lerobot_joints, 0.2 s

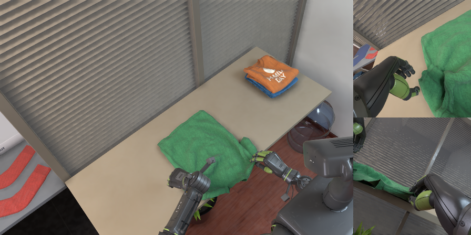R joints -17 36 -42 123 -87 -41 107, 376 -111 20, 80 23 -55, 57 0 82, 0, tips 16 47 121, 22 57 126, 3 55 124, -13 51 121, -27 52 109. L joints 65 52 -75 122 37 -82 84, 481 191 75, 5 -9 -99, -97 -23 -3, 36, tips 14 -22 124, 21 -73 125, 4 -73 125, -13 -73 122, -28 -75 109. Torso joints 479. Base. Camera -46 475 1290, 53 -31 -79, -62 -77 -12
{"right_j1.pos": -17.0, "right_j2.pos": 35.9, "right_j3.pos": -42.3, "right_j4.pos": 123.5, "right_j5.pos": -86.8, "right_j6.pos": -41.4, "right_j7.pos": 107.2, "right_grip.pos": 0, "right_thumb_x.pos": 15.7, "right_thumb_y.pos": 47.4, "right_thumb_z.pos": 120.8, "right_index_x.pos": 22.4, "right_index_y.pos": 57.2, "right_index_z.pos": 125.5, "right_middle_x.pos": 3.3, "right_middle_y.pos": 55.2, "right_middle_z.pos": 124.1, "right_ring_x.pos": -12.9, "right_ring_y.pos": 51.0, "right_ring_z.pos": 121.3, "right_little_x.pos": -27.1, "right_little_y.pos": 52.5, "right_little_z.pos": 109.2, "left_j1.pos": 65.0, "left_j2.pos": 52.5, "left_j3.pos": -75.2, "left_j4.pos": 121.8, "left_j5.pos": 36.6, "left_j6.pos": -82.2, "left_j7.pos": 83.7, "left_grip.pos": 37, "left_thumb_x.pos": 14.5, "left_thumb_y.pos": -21.8, "left_thumb_z.pos": 124.1, "left_index_x.pos": 21.0, "left_index_y.pos": -72.8, "left_index_z.pos": 125.0, "left_middle_x.pos": 3.9, "left_middle_y.pos": -72.7, "left_middle_z.pos": 125.1, "left_ring_x.pos": -12.8, "left_ring_y.pos": -73.2, "left_ring_z.pos": 122.0, "left_little_x.pos": -27.8, "left_little_y.pos": -75.1, "left_little_z.pos": 109.3, "t1.pos": 478.9, "forward.pos": 0.0, "left.pos": 0.0, "turn_left.pos": 0.0}

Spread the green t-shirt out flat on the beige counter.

{"right_j1.pos": -17.0, "right_j2.pos": 36.0, "right_j3.pos": -42.3, "right_j4.pos": 123.5, "right_j5.pos": -86.9, "right_j6.pos": -41.3, "right_j7.pos": 107.3, "right_grip.pos": 0, "right_thumb_x.pos": 18.9, "right_thumb_y.pos": 65.4, "right_thumb_z.pos": 111.8, "right_index_x.pos": 20.1, "right_index_y.pos": 40.2, "right_index_z.pos": 118.3, "right_middle_x.pos": 4.4, "right_middle_y.pos": 49.9, "right_middle_z.pos": 121.8, "right_ring_x.pos": -12.9, "right_ring_y.pos": 51.7, "right_ring_z.pos": 121.2, "right_little_x.pos": -27.2, "right_little_y.pos": 52.4, "right_little_z.pos": 109.2, "left_j1.pos": 65.5, "left_j2.pos": 45.2, "left_j3.pos": -76.4, "left_j4.pos": 115.9, "left_j5.pos": 35.1, "left_j6.pos": -88.5, "left_j7.pos": 86.7, "left_grip.pos": 38, "left_thumb_x.pos": 14.6, "left_thumb_y.pos": -21.6, "left_thumb_z.pos": 124.1, "left_index_x.pos": 21.0, "left_index_y.pos": -72.8, "left_index_z.pos": 125.0, "left_middle_x.pos": 3.9, "left_middle_y.pos": -72.3, "left_middle_z.pos": 125.1, "left_ring_x.pos": -12.8, "left_ring_y.pos": -72.8, "left_ring_z.pos": 121.9, "left_little_x.pos": -27.8, "left_little_y.pos": -75.2, "left_little_z.pos": 109.3, "t1.pos": 478.9, "forward.pos": 0.1, "left.pos": 0.2, "turn_left.pos": 0.0}
